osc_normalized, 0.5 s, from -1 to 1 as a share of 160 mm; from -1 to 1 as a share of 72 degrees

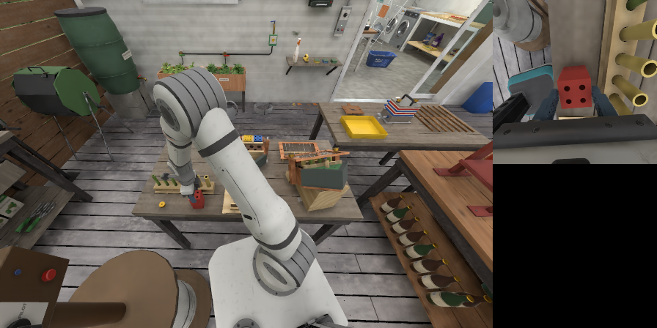R 446 246 101, 0 0 -100, 98 -22 0, 55. Base. Head -17 50. Camera -2 127 789, 62 -19 -76, -29 -96 0

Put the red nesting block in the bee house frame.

[0.003, 0.001, 0.022, 0.000, 0.000, 0.000, 0.24, 0.000, 0.000, 0.000, 0.000, 0.000]
